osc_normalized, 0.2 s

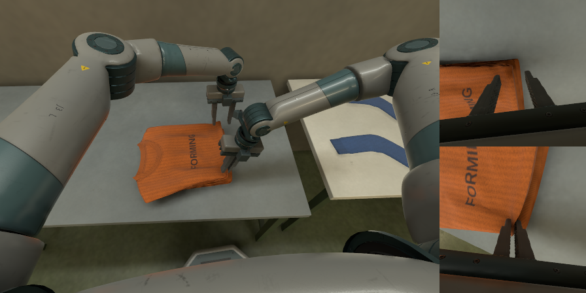R 448 -79 869, 0 31 -95, 2 -95 -31, 9. L 658 -93 894, 0 8 -100, 3 -100 -8, 53. Base. Head -8 55. Camera 128 -12 1483, 56 -8 -82, -14 -99 0

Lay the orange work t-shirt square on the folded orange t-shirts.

[0.000, 0.000, 0.000, 0.000, 0.000, 0.000, 0.92, 0.000, 0.011, 0.095, -0.056, -0.001, -0.008, 0.17, 0.000, 0.000, 0.000, 0.000, 0.000]
